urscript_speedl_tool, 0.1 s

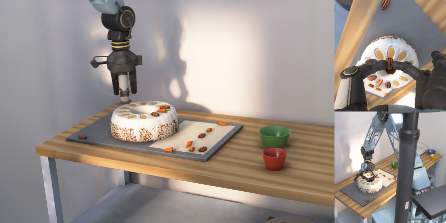R -172 547 1774, 0 100 0, -8 0 100, 12, tips 0 -20 158, 30 111 167, 0 15 160, -30 111 168. Base. Camera 669, -2 32 95, 100 6 0

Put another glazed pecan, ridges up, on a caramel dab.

speedl(in_tool([0.032, 0.016, 0.001, -0.01, -0.03, 0.12]), a=5)
rq_move(255)
set_thumb([0.000, 0.000, 0.000])
set_index([0.000, 0.000, 0.000])
set_middle([0.000, 0.000, 0.000])
set_ring([0.000, 0.000, 0.000])
set_base([0.000, 0.000, 0.00])
